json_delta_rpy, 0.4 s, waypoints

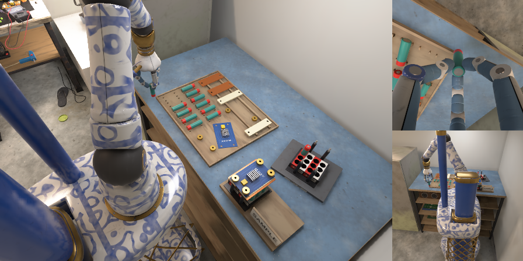R 333 365 944, -1 0 -100, 8 100 0, 14, tips 0 -14 146, 14 8 146, -13 8 146. Base. Camera 16 -317 1597, 38 48 -79, 79 -61 2

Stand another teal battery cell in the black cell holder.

{"arm": {"position": {"x": 8.1, "y": -17.0, "z": 70.0}, "rotation": {"roll": 0.1, "pitch": -0.1, "yaw": 1.0}, "grip": 0.00, "thumb": {"thumb_x": 0.0, "thumb_y": 5.2, "thumb_z": -2.7}, "index": {"index_x": -7.1, "index_y": -3.2, "index_z": -3.1}, "middle": {"middle_x": 7.1, "middle_y": -4.2, "middle_z": -3.8}}, "base": {"forward": 0.0, "left": -0.2, "turn_left": 0.0}}
